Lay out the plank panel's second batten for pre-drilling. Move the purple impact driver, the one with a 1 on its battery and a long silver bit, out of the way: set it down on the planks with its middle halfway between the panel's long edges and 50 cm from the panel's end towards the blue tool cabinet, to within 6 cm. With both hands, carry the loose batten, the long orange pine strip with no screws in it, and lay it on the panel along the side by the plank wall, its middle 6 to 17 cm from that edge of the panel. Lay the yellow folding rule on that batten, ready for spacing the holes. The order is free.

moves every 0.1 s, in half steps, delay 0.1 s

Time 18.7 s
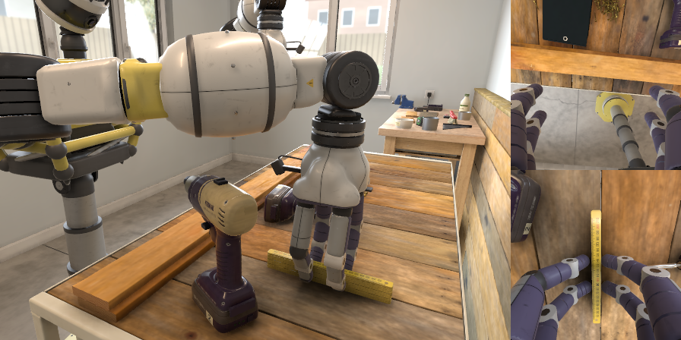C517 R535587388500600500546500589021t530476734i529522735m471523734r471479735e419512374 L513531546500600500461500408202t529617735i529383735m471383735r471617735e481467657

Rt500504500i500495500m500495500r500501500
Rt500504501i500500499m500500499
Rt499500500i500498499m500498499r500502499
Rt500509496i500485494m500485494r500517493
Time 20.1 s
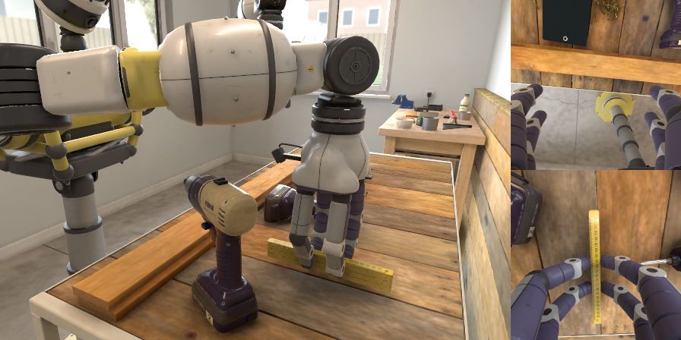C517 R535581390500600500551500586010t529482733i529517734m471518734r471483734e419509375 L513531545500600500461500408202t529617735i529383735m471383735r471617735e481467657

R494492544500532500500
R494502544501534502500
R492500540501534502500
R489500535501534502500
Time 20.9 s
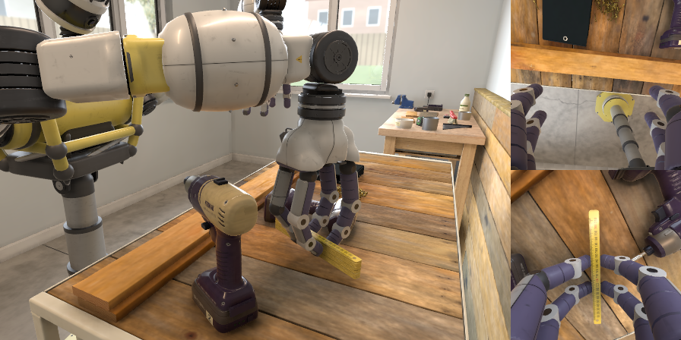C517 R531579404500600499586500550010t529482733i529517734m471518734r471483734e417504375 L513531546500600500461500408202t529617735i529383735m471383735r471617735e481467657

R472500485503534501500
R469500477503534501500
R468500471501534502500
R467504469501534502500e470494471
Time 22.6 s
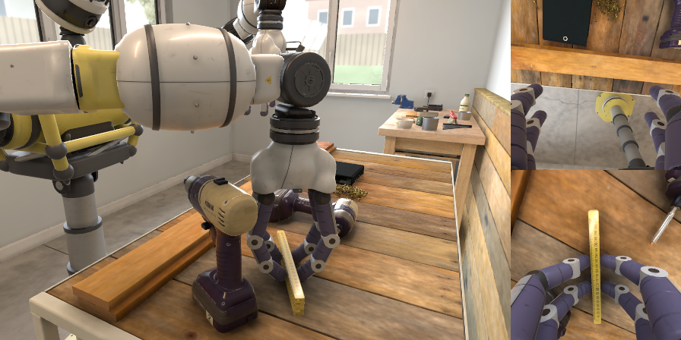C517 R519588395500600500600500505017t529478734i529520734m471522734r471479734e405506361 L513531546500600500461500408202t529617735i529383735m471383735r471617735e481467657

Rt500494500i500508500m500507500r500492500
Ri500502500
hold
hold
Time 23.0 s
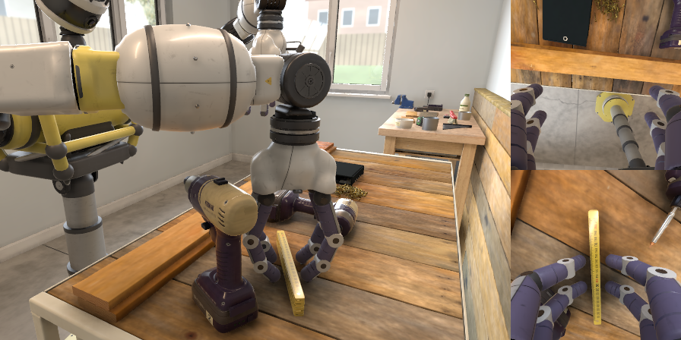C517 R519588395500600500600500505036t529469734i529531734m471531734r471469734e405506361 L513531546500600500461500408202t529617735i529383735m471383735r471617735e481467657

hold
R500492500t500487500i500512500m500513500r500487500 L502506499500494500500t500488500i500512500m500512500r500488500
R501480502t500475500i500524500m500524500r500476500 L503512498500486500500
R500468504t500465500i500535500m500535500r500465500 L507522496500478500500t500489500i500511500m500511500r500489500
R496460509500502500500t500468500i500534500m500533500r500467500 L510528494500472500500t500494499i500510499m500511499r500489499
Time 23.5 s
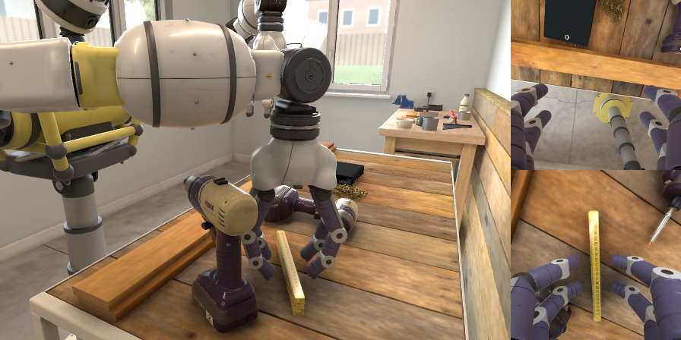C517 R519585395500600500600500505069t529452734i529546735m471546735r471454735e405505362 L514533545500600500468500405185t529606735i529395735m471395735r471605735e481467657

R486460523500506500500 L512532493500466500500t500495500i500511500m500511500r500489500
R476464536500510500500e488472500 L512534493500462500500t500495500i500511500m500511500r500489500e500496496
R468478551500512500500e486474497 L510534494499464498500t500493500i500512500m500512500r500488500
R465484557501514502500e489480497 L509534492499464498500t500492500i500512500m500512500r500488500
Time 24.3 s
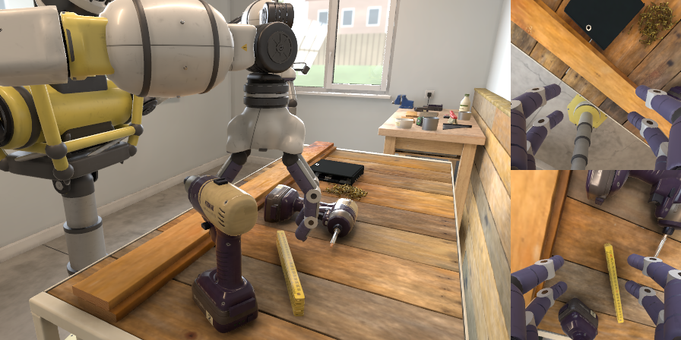C517 R507575413502600499599498487123t529426734i529574735m471574735r471426735e401497360 L519548542499600501523501403141t529588735i529421735m471421735r471578735e483467654

R443494540504516502500e474484485 L512534493499464498500t500491500i500504500m500503500r500497500
R437492532504518502500 L510534494499464498500t500495500i500501500m500501500r500499500
R431490522502518503500 L512534493499464498500t500495500i500511500m500512500r500488500
R429492514503516505500 L512536493499464498500i500501500m500502500r500499500e501498490
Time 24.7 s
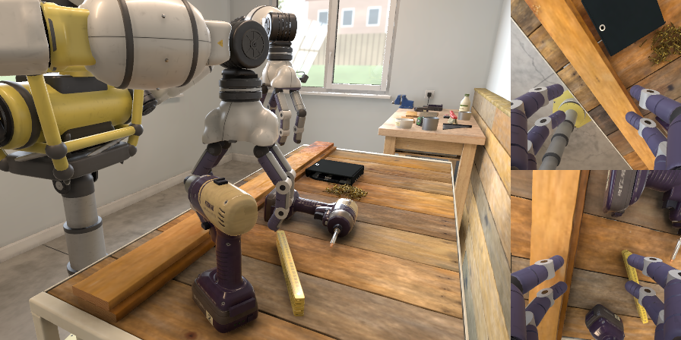C517 R494574422502600499596498474123t529426734i529574735m471574735r471426735e395493357 L521556540500600501549501413128t529579735i529424735m471424735r471576735e483467652

R428492505503516505500 L512534493500462500500t500499500i500501500m500501500r500499500e500496488
R428494498505516504500 L511532491500462500500t500497500i500496500m500496500r500504500e503498489
R432498493502514503500 L514534492499464498500t500498500i500498500r500502500e504500491
R435502494502514503500 L512538493499464498500e503500489
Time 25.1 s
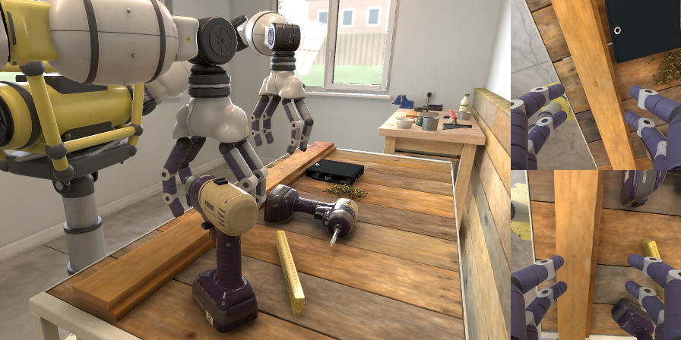C517 R479572423502600500592498462123t529426734i529574735m471574735r471426735e386492351 L524563539499600501572501431123t529576735i529426735m471427735r471573735e484467649

R443510495502512503500 L510542494499466498500m500499500
R457514496502508503500 L510542494499470498500
R475518497500504504500 L507544496500480500500
R487518498500502504500e499502498 L503540498500488500500
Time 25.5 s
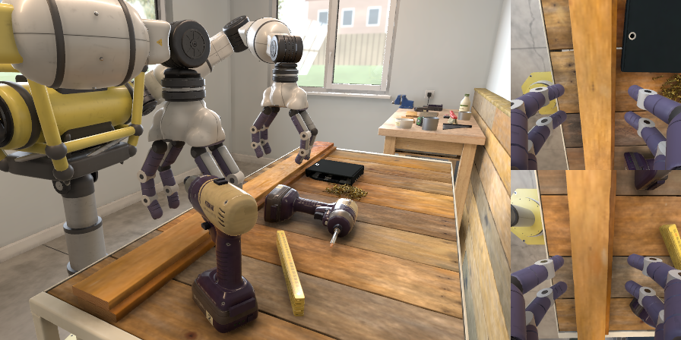C517 R468574422502600500589498455123t529426734i529574735m471574735r471426735e377493345 L526572537500600501587500451123t529575735i529426735m471426735r471574735e485468646

R494512499e500498500 L502526499
hold
R500500500501500502500
hold
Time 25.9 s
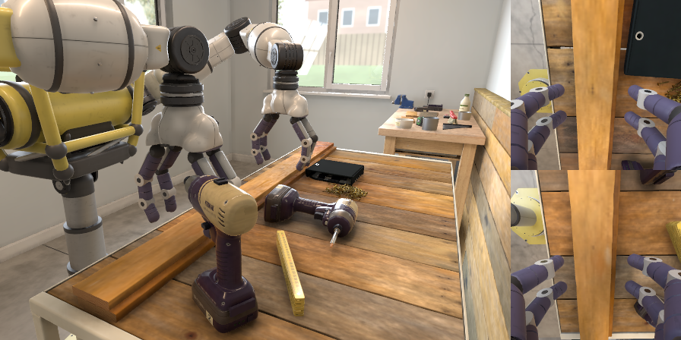C517 R466576422500600500589500454123t529426734i529574735m471574735r471426735e376493345 L526576537500600501589500454123t529575735i529426735m471426735r471574735e487469645

R500502500 L501502502
R500510500 L498510501
R498520501 L498520501
R500532500 L500532500
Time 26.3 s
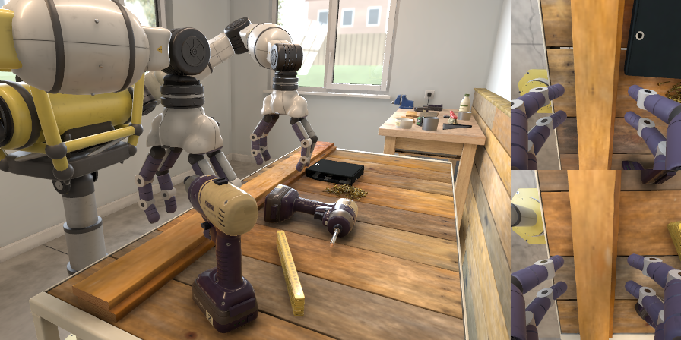C517 R467578422500600500589500454123t529426734i529574735m471574735r471426735e377493345 L526578537500600500589500453123t529575735i529426735m471426735r471574735e487470645

R500538500 L500536500
R500532500 L498532501
R500522500 L498522501
R500510500 L498510501
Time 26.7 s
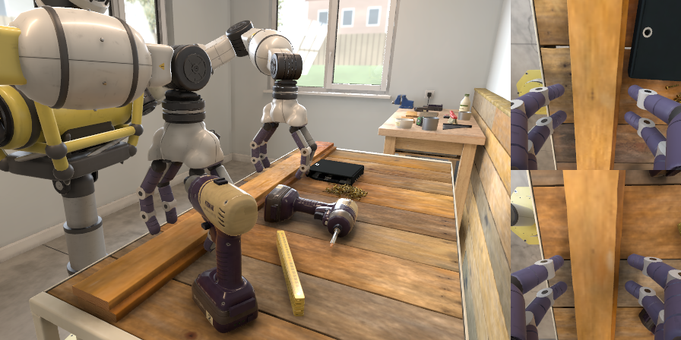C517 R467585422500600500589500454123t529426734i529574735m471574735r471426735e378496344 L526585537500600501589500454123t529575735i529426735m471426735r471574735e488472645

hold
L500500500
Rt500507500i500494500m500494500r500506500 Lt500494500i500506500m500506500r500494500
Rt500513500i500488500m500488500r500512500 Lt500488500i500512500m500512500r500488500
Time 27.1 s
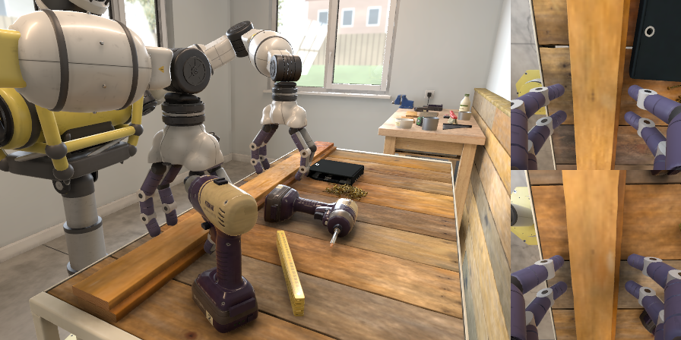C517 R466586422500600500589500454123t529426734i529574735m471574735r471426735e377497344 L526585537500600500589500453123t529575735i529426735m471426735r471574735e489473645

Ri500488500m500488500r500512500 Lt500488500i500512500m500512500r500488500
Rt500512500i500488500m500488500r500512500 Lt500488500i500512500m500512500r500488500
Rt500511500i500488500m500488500r500512500 Lt500489500i500512500m500512500r500488500
Rt500499500i500488500m500488500r500512500 Lt500488500i500512500m500512500r500488500
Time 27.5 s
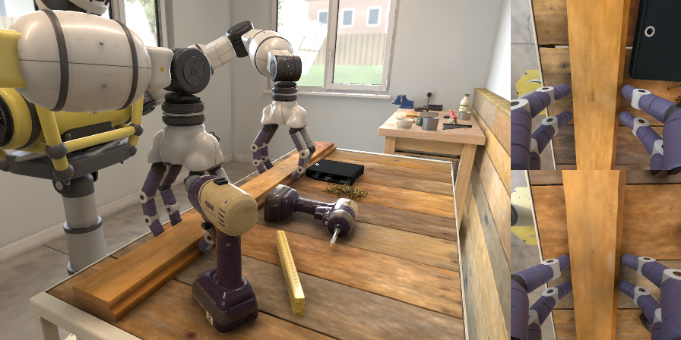C517 R466586422500600500589500454095t529440734i529561735m471560735r471439735e377497344 L526585537500600500589500453095t529560735i529440735m471440735r471560735e489473645

Ri500488500m500488500r500498500 Lt500488500i500512500m500512500r500488500
Ri500488500m500488500 Lt500499500i500501500m500501500r500499500
Rt500513498i500487497m500487497r500515497 Lt500490498i500515497m500515497r500485497
Rt500525496i500474493m500474493r500533493 Lt500480494i500530492m500530492r500470492
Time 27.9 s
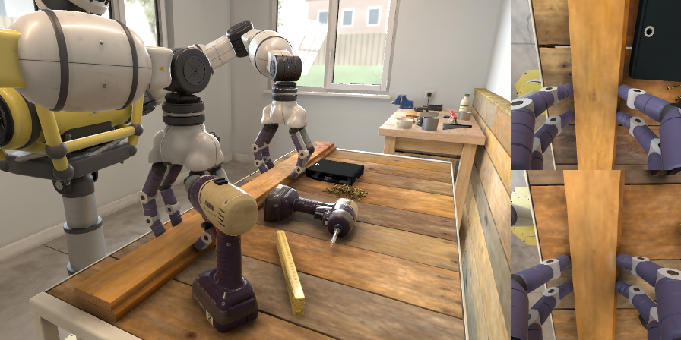C517 R467585422500600500589500454087t529439734i529551735m471550735r471440735e377497344 L526585537500600500588500453084t529554735i529444735m471445735r471555735e489473645

Rt500533493i500462487m500462487r500546488 L500500500t500471492i500542488m500542488r500458488
Rt500528494i500460488m500460488r500542489 Li500540489m500540489
hold
Rm500461488
Ri500459488m500461489
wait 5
R497482502 L497482502e493488500
R497462502 L495462503e488480503
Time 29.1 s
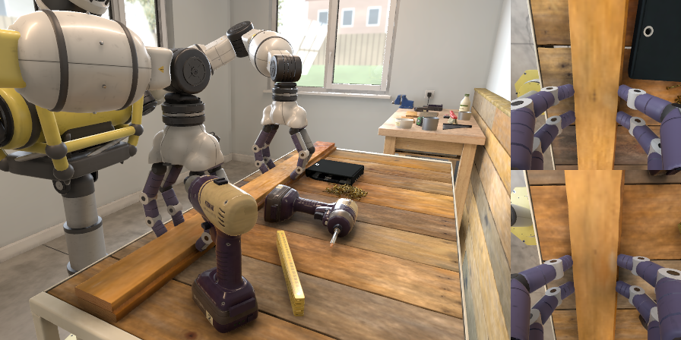C517 R467586422500600500589500454080t529445734i529551734m471551734r471445734e377497344 L527586537500600500588500453080t529553734i529447734m471447734r471553734e489473645

R494434501m500459488e493468507 L492432503e483472506
R494416501e489460509 L492412503500498500500e479468508
R492404503e489458512 L492396503e475464509
R490398504e491460512 L490392504e474464504
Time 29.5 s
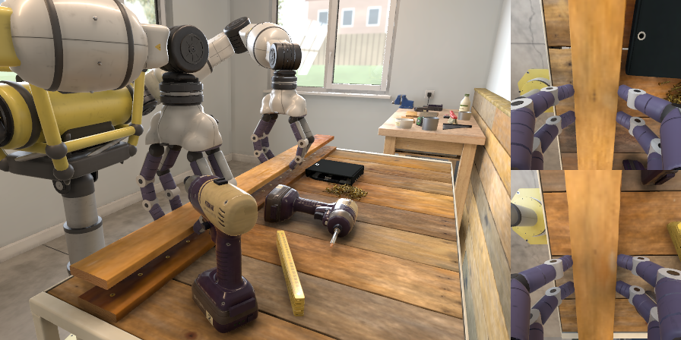C517 R466574422500600500589500454080t529445734i529551734m471551734r471445734e376492345 L525574538500600500589500454080t529553734i529447734m471447734r471553734e485468647

R492394505e492458514 L493388504e473462502
R493394504e493458516 L493388504e474462500
R498396501e497458518 L498390501e477464493
R507398496e501460521 L507394496e481468484
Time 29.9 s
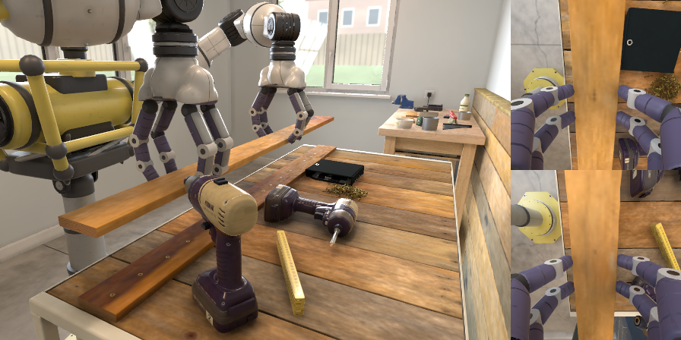C517 R464552423501600500589500454080t529445734i529551734m471551734r471445734e373483348 L524552539500600500589500454080t529553734i529447734m471447734r471553734e480460648

R525404484e511464526 L528400485e488474465
R545420474e521472530 L547416473e498482447
R570444461e533482531 L570438461e509494428
R582470454e541492528 L582464454e519506417
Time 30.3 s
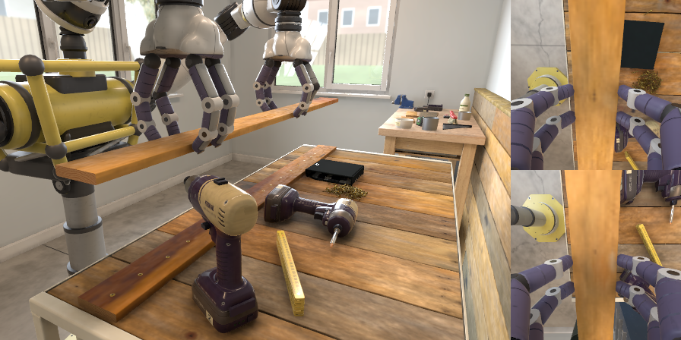C517 R469531420500600501589500454080t529445734i529551734m471551734r471445734e376475353 L529531536500600500589500454080t529553734i529447734m471447734r471553734e477455642

R591488450e546500528 L591482450e522514411
R591498450e547504530 L591494450e522522411
R595502448e549508533 L593498449e522528406
R593504449e549506533 L591500450e517530407
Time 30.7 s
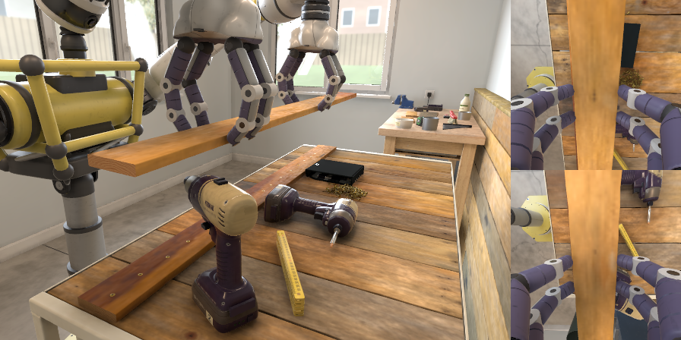C517 R487526410498600502589503454080t529445734i529551734m471551734r471445734e387475360 L547526526497600501589503454080t529553734i529447734m471447734r471553734e483459621

R591502450e548506536 L591496450e515536399
R586502453e547506537 L588496452e510544390
R586504453494500490500e541506536 L588498452495500489500e503544395
R590506451490500485500e533506531 L590500451494500483500e498542402
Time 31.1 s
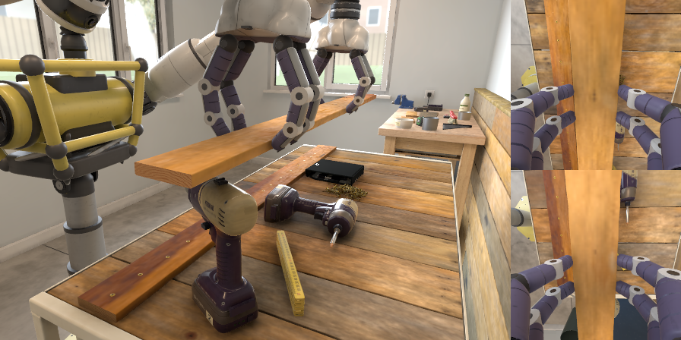C517 R506526400497600502589503454080t529445734i529551734m471551734r471445734e399477370 L565526516497600501589503454080t529553734i529447734m471447734r471553735e487469597

R588508452489500479500e522506520 L588504452491498478500e497536427
R585514452486500473500e511508507 L587508451489498474500e497530450
R583534455486502473500e503516493 L585526454490500473500e503524482
R578550459486502473500 L581542456489500474500e511518507
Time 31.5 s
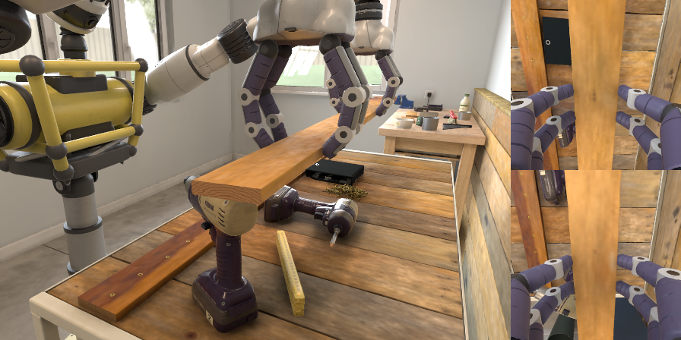C517 R525528390507600497589492455080t529445734i529551734m471551734r471445734e407479377 L584529506507600495589492454080t529552734i529447734m471447734r471553735e486480575

R568568465489500479500 L573560462489500479500e517520520
R556578470492502484500 L560572467492500484500e519530519
R547588473494502487500 L550580474494500487500e522530512
R537596480 L541586479e518538506
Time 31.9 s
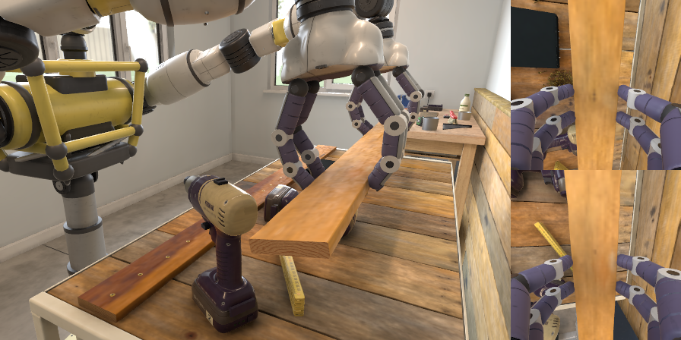C517 R540541382519598490587478455080t529445734i529551734m471551734r471445734e410485375 L599542498519598490587478455080t529552734i529447734m471447734r471553734e489489572

R532600483497502492500 L535592481496500493500e520540509
R533598484497500492500 L534592483497500492500e519534516
R528600488496500493500 L529592486497500492500e521536515
R525598487496502493500 L527592486496500493500e521536518
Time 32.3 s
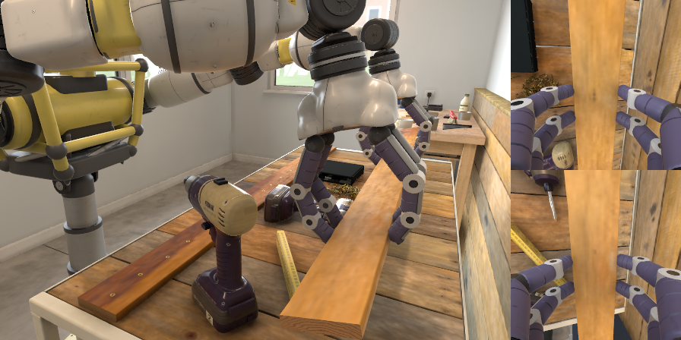C517 R548561378523597489586474456080t529445734i529551734m471551734r471445734e412495373 L607562494523597488586474455080t529552734i529447734m471447734r471553734e492499571

R515588490 L518580491e517526520
R506572494 L507566496
R499550498 L502542499
R498534501 L498528501
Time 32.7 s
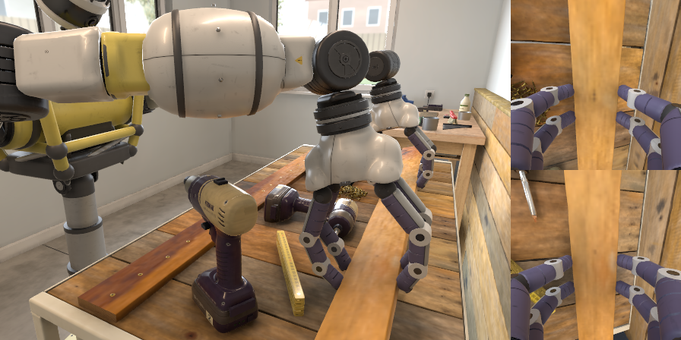C517 R552580376525596487585472456080t529445734i529551734m471551734r471445734e414503371 L611581491525596487585472456080t529552734i529447734m471447734r471553734e495506573

R498518501 L498512501
L498506501t500476494i500534492m500534492r500466491
L500494500t500490498i500514498m500514498r500485497
R500498500 L500486500t500501500i500499500m500499500r500501500
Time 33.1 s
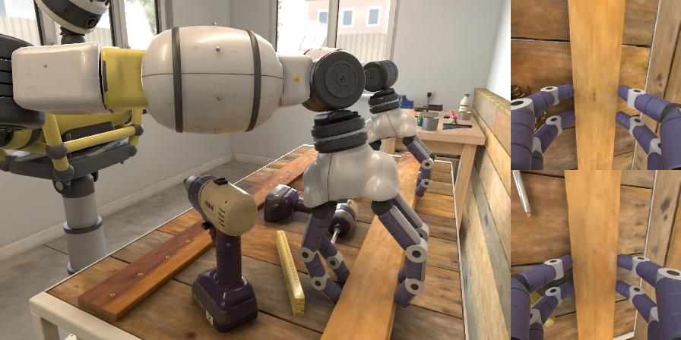C517 R552585376526596487585471456080t529445734i529551734m471551734r471445734e413506369 L611586491526596487585471456080t529552734i529447734m471447734r471553734e496507575

R505504497504502510500 Lt500503500i500498500m500498500r500503500
R508508495511502521500 Lt500505500i500496500m500496500r500505500
R510508496513500525500 L500498500t500509500i500492500m500492500r500509500
R509508499508500521500 Li500493500m500493500
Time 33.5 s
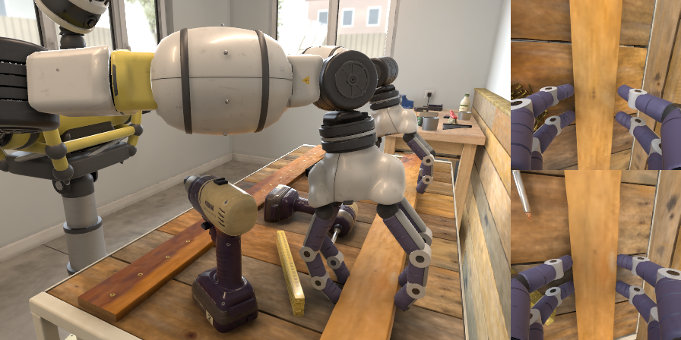C517 R552586375519598491587479455080t529445734i529551734m471551734r471445734e419508375 L611583491526596486585471456085t529555734i529444734m471445735r471555734e496507575

R506504499505500516500 Lr500505500
R506506501504500514500t500524495i500463490m500464490r500537492 Li500499500
R504502502503500508500t500511499i500483497m500483497r500517498
Rt500499500i500501500m500500501r500500501
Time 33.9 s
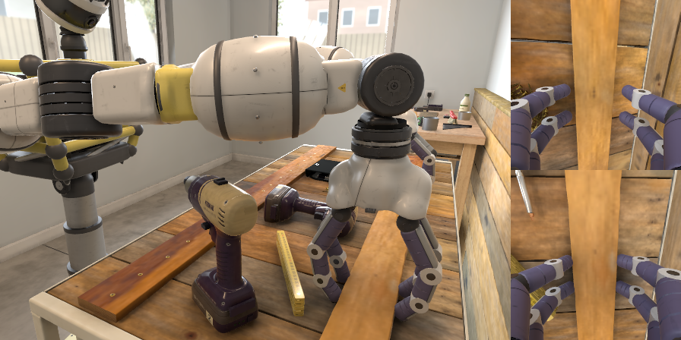C517 R552589375504600499589496454080t529445734i529551735m471551734r471445734e433515396 L611584491526596487585471456099t529562734i529438734m471438735r471562735e496507574

Rt500497500i500502500m500502500r500498500
Rt500496500i500504500m500504500r500496500
Rt500492500i500510499m500510499r500493499
Rt500493500m500510499r500493499
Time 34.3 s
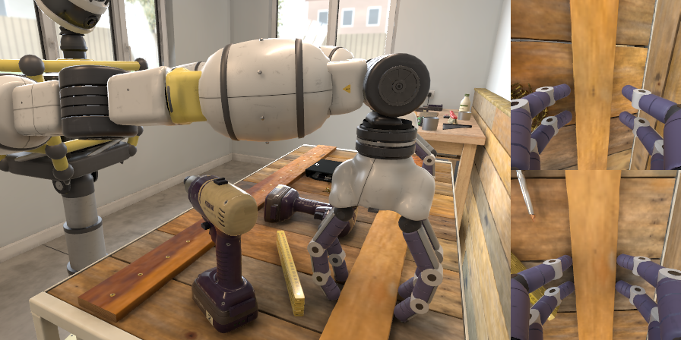C517 R552588376503600499589497454087t529442734i529554735m471553735r471442735e435516400 L611584491526596487585471456099t529562734i529438734m471438735r471562735e496507574

Rt500497500i500507500m500507500r500496500
Rt500501500i500502500m500502500r500500501
R500498500
R500488500i500499500 L498488501
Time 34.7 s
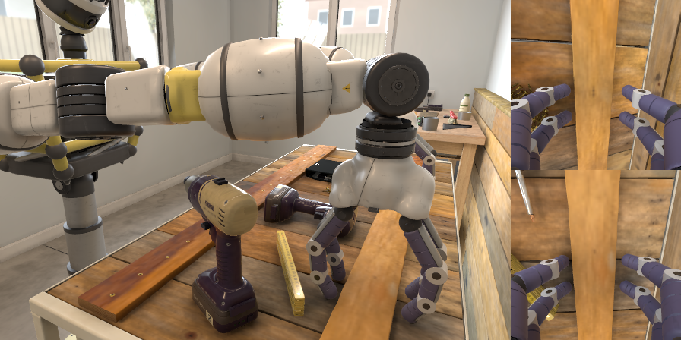C517 R553588376503600499589496454101t529437734i529563735m471563734r471436734e434515399 L611584491526596487585471456099t529562734i529438734m471438735r471562735e496507575

R499472503500498500500t500502500i500498500m500498500r500502500 L497470502
R486460511500492500500t500512500i500488500m500488500r500512499 L488452507
R469460519500486500500i500488500e463456436 L475444513
R454464521501480502500t500512500i500488500m500488500r500512500e446456421 L465438519
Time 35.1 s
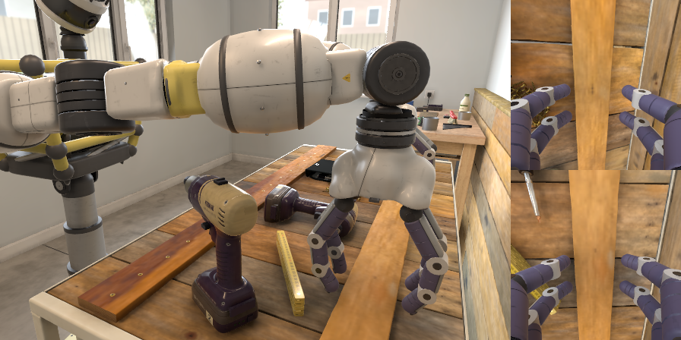C517 R552584377503600499590496456095t529440734i529560735m471560735r471440735e433513397 L610579492526596487585471456099t529562734i529438734m471438735r471562735e496504576

R441474530502474503500t500512500i500488500m500488500r500512500 L451436528
R432484538504468502500t500512500i500488500m500488500r500511500 L441438537
R425488542505464504500t500512500i500488500m500488500r500512500 L438434536
R420486542506462506500t500512500i500488500m500488500r500512500e444482436 L443430533e484438557
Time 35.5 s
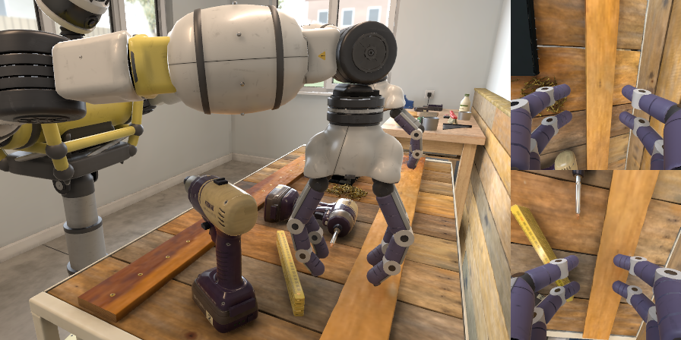C517 R540578383503600497596496474062t529457734i529545735m471544735r471456734e420504378 L601566497528595487584469456099t529562734i529438734m471438735r471562735e495487593

R422492541506464506500t500510500i500488500m500488500r500511500e448484447 L462438522e483456529
R426500539506466506500t500504499i500492498m500493498r500507498e456494456 L478450514e491476508
R445516529505476508500t500502500i500498500m500498500r500502500 L493474504e497494492
R467526518505484508500t500505499i500493498m500493498r500507498
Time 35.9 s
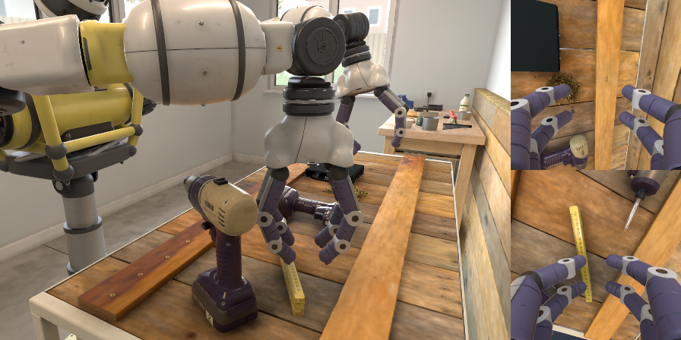C517 R524576392503600498600497500036t529470734i529531734m471531734r471468734e407501365 L591552502528595486584469456099t529562734i529438734m471438735r471562735e492476604

R485524510t500514496i500482494m500481494r500518495 L502502499
Rt501500500i500499500m500499500r500500501
R498500501i500505502m500505502r500496502
Rt500492503i500510504
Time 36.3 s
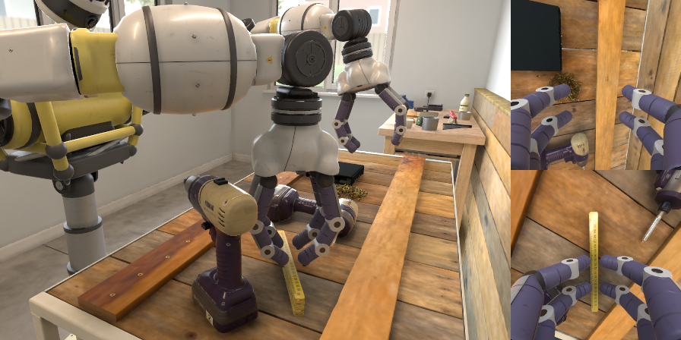C517 R520580394500600500600500507015t529479732i529519730m471519730r471480731e406502363 L591551502526596486585471456099t529562734i529438734m471438735r471562735e492476602

hold
R500502500500500500500
R501506497
R500518493
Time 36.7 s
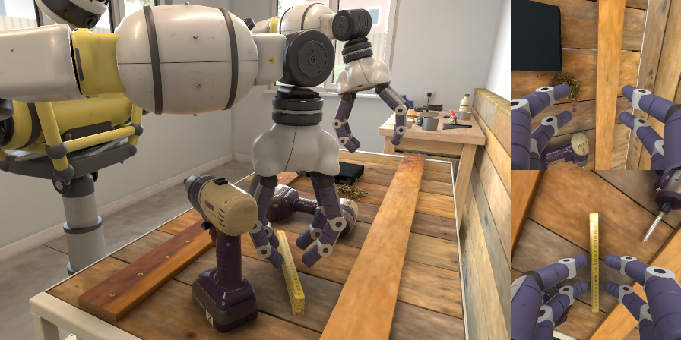C517 R519580395500600500600500507033t529470735i529529734m471529734r471471734e406502363 L591551502526596487585471456099t529562734i529438734m471438735r471562735e492476602

R499532491
R499536494
R499528498
R500514500
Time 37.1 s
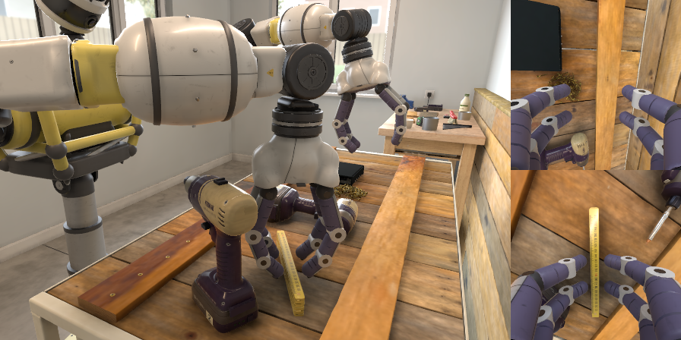C517 R519586393500600500600500507033t529470735i529529734m471529734r471471734e406505362 L591551502526596487585471456099t529562734i529438734m471438735r471562735e492476602

hold
hold
Rt500505500i500496500m500496500r500504500
R500500500500502500500
Rt500505500i500496500m500496500
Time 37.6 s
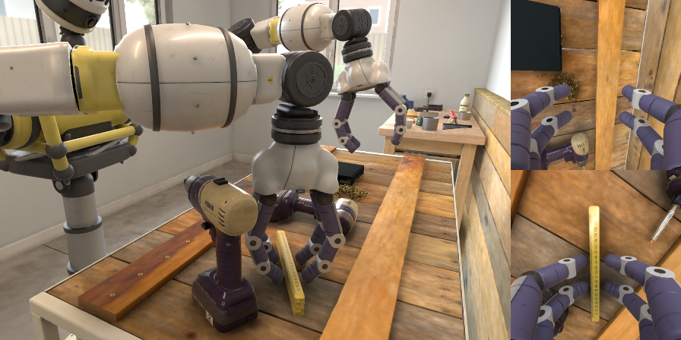C517 R519587393500600500600500507032t529471735i529528734m471529734r471471734e406506361 L591551502526596487585471456099t529562734i529438734m471438735r471562735e492476602

Rt500505500i500496500m500496500r500504500
Rt500505500i500496500m500496500r500504500
Rt500505500i500496500m500496500r500504500
Rt500505500i500496500m500496500r500504500
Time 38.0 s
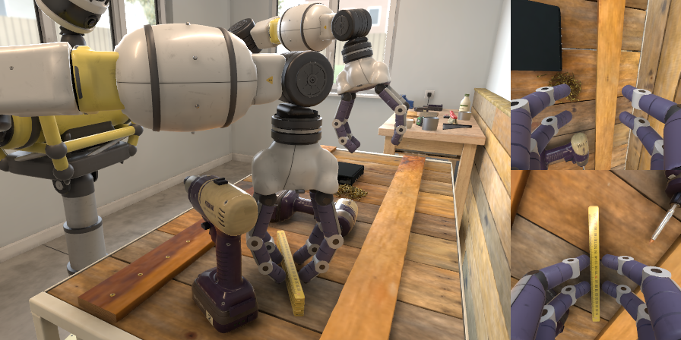C517 R519587393500600500600500506020t529478735i529523734m471524734r471477734e406506361 L591551502526596487585471456099t529562734i529438734m471438735r471562735e492476602

Rt500505500i500496500m500496500r500504500
Rt500499500i500501500m500496500r500504500
Ri500501500m500501500r500499500
Rt500509496i500487495m500489496r500510496
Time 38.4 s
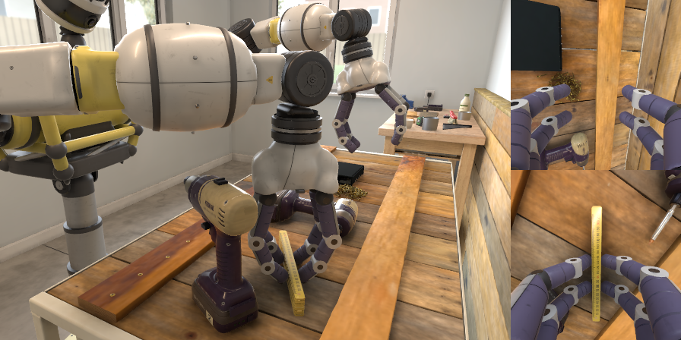C517 R519587393500600500600500506016t529481735i529522735m471520735r471480735e406506361 L591551502526596487585471456099t529562734i529438734m471438735r471562735e492476602

Rt500520492i500473489m500475489r500525489
Rt500528487i500461481m500462481r500537481
hold
hold
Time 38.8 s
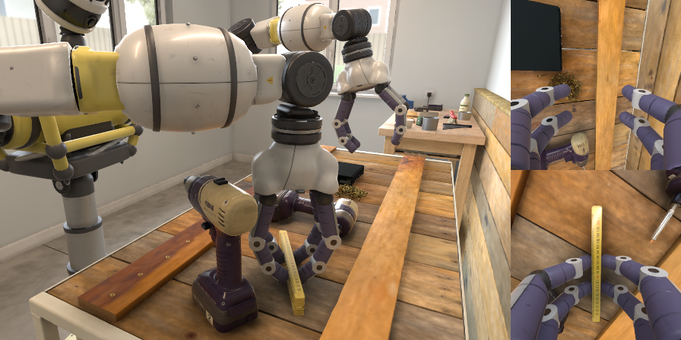C517 R519587393500600500600500506011t529484734i529519734m471518734r471482733e406506361 L591551502526596487585471456099t529562734i529438734m471438735r471562735e492476602

Rr500535483
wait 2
R501484502
R506466501
R522446498500506500500e515474524
R542436492500512500500e531472542
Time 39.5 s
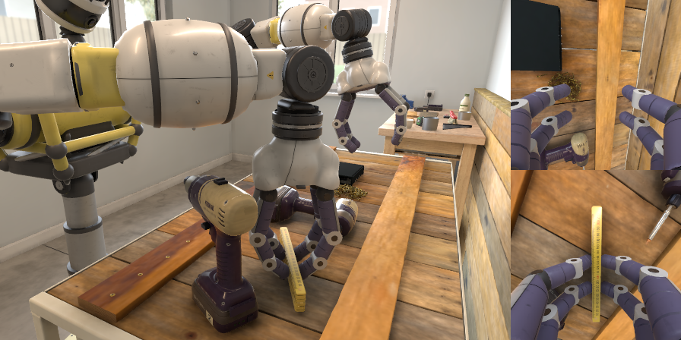C517 R520584393500600500600500506010t529484734i529519734m471518734r471482733e406505362 L591551502526596487585471456099t529562734i529438734m471438735r471562735e492476602

R568438488499520498500e551476563
R585448485499526498500e565484582
R583462474496528498500e564492585
R574472461495530496500e561500582
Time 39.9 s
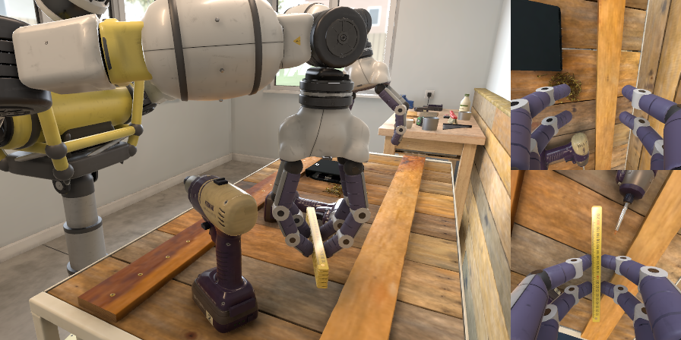C517 R533571391500600502600500493010t529484734i529519734m471518734r471482733e416501375 L591551502526596487585471456099t529562734i529438734m471438735r471562735e492476602

R557492436494532494500e545510561
R535514417494534494500e527518532 L500500500
R518532404494532494500e510524505
R507540401494530494500e503526489
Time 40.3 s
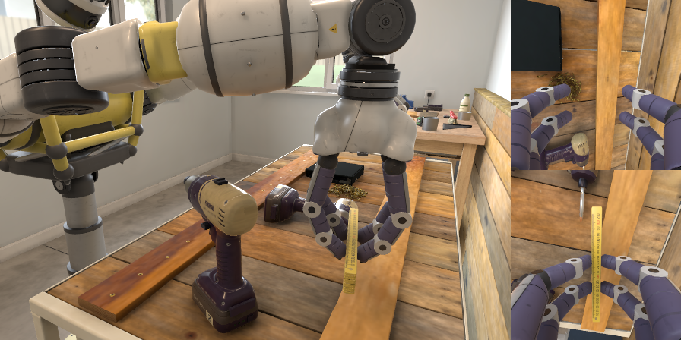C517 R544569379501600502595500470010t529484734i529519734m471518734r471482733e428504390 L591552502526596487585471456099t529562734i529438734m471438735r471562735e492476602

R502548423493522497500e494524483
R501552452493514497500e489522471
R501546478e488518470
R499536491e489512474
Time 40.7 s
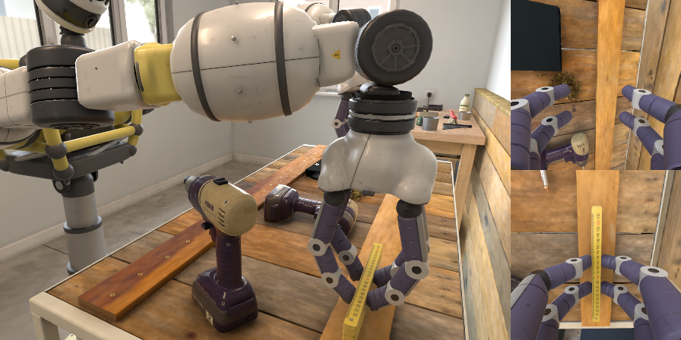C517 R545579364503600500589498455010t529484734i529519734m471518734r471482733e429510390 L591551502526596487585471456099t529562734i529438734m471438735r471562735e492476602

R502518499499500498500e493502485
R500506500t500523489i500466484m500468484r500531485
Rt500511496i500484494m500485494r500515494
Rt500499500i500500501m500500501r500499500
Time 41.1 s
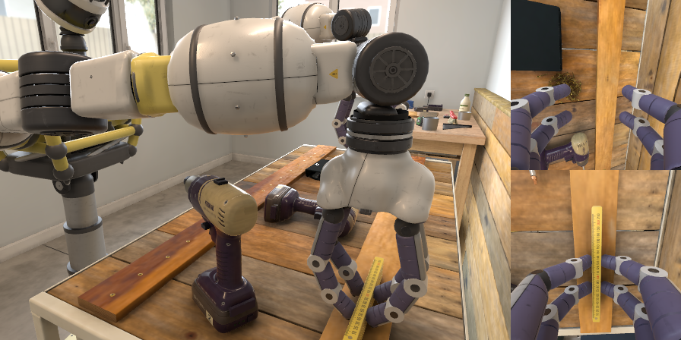C517 R545583363503600499589497454010t529484734i529519734m471518734r471483733e428511387 L591551502526596487585471456099t529562734i529438734m471438735r471562735e492476602

Rt500497500i500502500m500502500r500498500
Rt500495500i500504500m500504500r500496500
Rt500488500i500511499m500511499r500489500
Rt500488500i500512500m500513500r500486501
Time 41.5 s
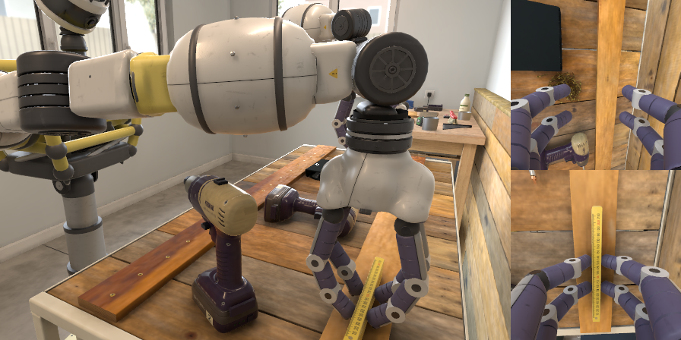C517 R545583363503600499589497454017t529480734i529522734m471521734r471480734e427511387 L591551502526596487585471456099t529562734i529438734m471438735r471562735e492476602

Rt500492500i500507500m500508500r500491501
Rr500497501
Ri500499500
hold
